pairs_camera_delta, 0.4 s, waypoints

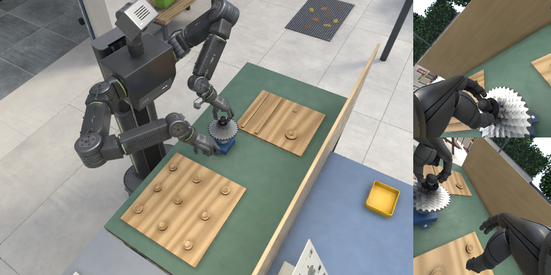R -3 56 1299, 4 62 78, 100 0 -5, 60, tips 12 3 105, 20 76 105, 5 76 105, -8 34 55, -18 33 50. L 68 -81 1430, 5 63 78, -98 -11 14, 34, tips 13 -16 105, 20 -62 105, 5 -62 106, -8 -34 56, -18 -33 50. Base. Camera 1259, -4 -62 -78

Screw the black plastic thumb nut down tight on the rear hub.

R: position x=+0 y=+0 z=+0 rotation rx=+0.0 ry=-0.1 rz=-0.1 grip=-1 thumb thumb_x=+0 thumb_y=+1 thumb_z=+0 index index_x=+0 index_y=+0 index_z=+0 middle middle_x=+0 middle_y=+0 middle_z=+0 ring ring_x=+0 ring_y=+0 ring_z=-1 little little_x=-1 little_y=+0 little_z=+0 | L: position x=+1 y=-1 z=-2 rotation rx=-1.5 ry=-24.4 rz=-32.9 grip=-1 thumb thumb_x=+0 thumb_y=+0 thumb_z=+0 index index_x=+0 index_y=-1 index_z=+1 middle middle_x=+0 middle_y=+1 middle_z=+0 ring ring_x=+0 ring_y=+0 ring_z=+0 little little_x=+0 little_y=+0 little_z=+0 | base forward=+0 left=+0 turn_left=+0.0
